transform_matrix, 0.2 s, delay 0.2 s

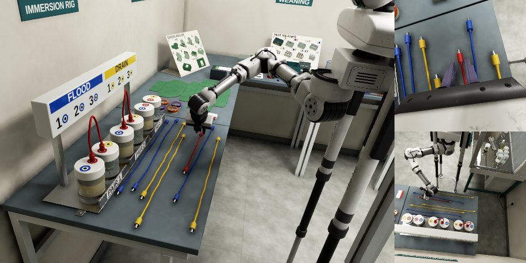R 679 -182 39, 1 -57 -82, -100 -1 -1, 23. Camera 484 960 668, 16 -86 -48, -97 -22 8
matrix: 0.002 -1.000 0.011 0.679 -0.824 -0.007 -0.567 -0.182 0.567 -0.008 -0.824 0.039; gripper: 0.023

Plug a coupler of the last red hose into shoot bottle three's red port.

matrix: 0.000 -1.000 0.014 0.677 -0.822 -0.008 -0.569 -0.200 0.569 -0.012 -0.822 0.021
